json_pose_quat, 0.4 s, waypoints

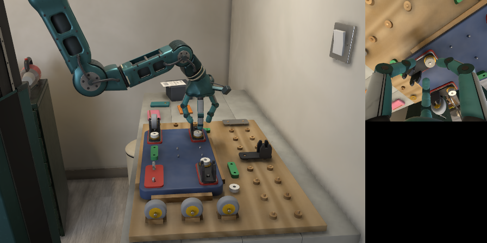R 469 171 911, 0 0 -100, -82 -57 0, 50, tips 0 -34 152, 29 17 153, -29 17 152. Base. Camera 497 -789 1323, -8 91 -40, 100 8 -1
{"arm": {"position": [0.469, 0.171, 0.911], "rotation": [0.001, 0.885, -0.466, 0.002], "gripper": 0.050, "thumb": [0.000, -0.034, 0.152], "index": [0.029, 0.017, 0.153], "middle": [-0.029, 0.017, 0.152]}, "base": [0.000, 0.000, 0.000]}

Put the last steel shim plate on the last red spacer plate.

{"arm": {"position": [0.526, 0.254, 1.026], "rotation": [0.001, 0.966, -0.257, -0.002], "index": [0.029, 0.016, 0.153]}}
